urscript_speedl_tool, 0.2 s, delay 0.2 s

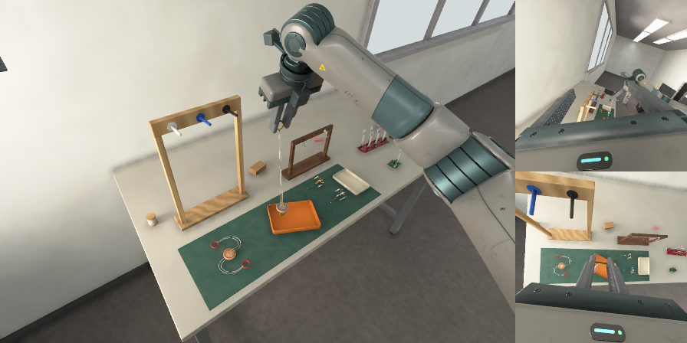R 57 355 573, -10 92 38, 88 -10 46, 27. L -380 121 384, 71 7 70, 65 -43 -62, 128. Camera 756, 0 67 74, 100 0 0

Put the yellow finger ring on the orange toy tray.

speedl(in_tool([-0.046, 0.068, 0.046, -0.03, -0.04, 0.10]), a=5) # right
rq_move(213) # right
speedl(in_tool([0.000, 0.000, 0.000, 0.00, 0.00, 0.00]), a=5) # left
rq_move(0) # left
